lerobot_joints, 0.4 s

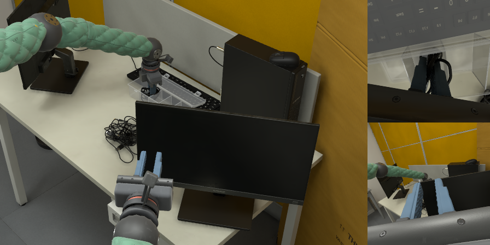R joints 106 37 -118 129 -81 -25 -10, 587 129 555, 10 99 4, 99 -10 0, 22. L joints 47 71 -84 38 111 -58 -18, 544 1054 34, 0 1 -100, 38 -93 -1, 9. Torso joints 826. Camera 638 -735 1373, 1 77 -64, 100 -1 1
{"right_j1.pos": 105.9, "right_j2.pos": 37.3, "right_j3.pos": -118.4, "right_j4.pos": 128.8, "right_j5.pos": -81.1, "right_j6.pos": -25.0, "right_j7.pos": -10.1, "right_grip.pos": 20, "left_j1.pos": 47.2, "left_j2.pos": 71.3, "left_j3.pos": -83.7, "left_j4.pos": 38.0, "left_j5.pos": 110.9, "left_j6.pos": -58.0, "left_j7.pos": -17.8, "left_grip.pos": 8, "t1.pos": 826.3}

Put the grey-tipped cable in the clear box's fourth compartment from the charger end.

{"right_j1.pos": 105.9, "right_j2.pos": 37.3, "right_j3.pos": -118.4, "right_j4.pos": 128.8, "right_j5.pos": -81.1, "right_j6.pos": -25.0, "right_j7.pos": -10.1, "right_grip.pos": 20, "left_j1.pos": 47.0, "left_j2.pos": 71.4, "left_j3.pos": -83.4, "left_j4.pos": 37.8, "left_j5.pos": 111.4, "left_j6.pos": -58.7, "left_j7.pos": -15.2, "left_grip.pos": 16, "t1.pos": 826.3}
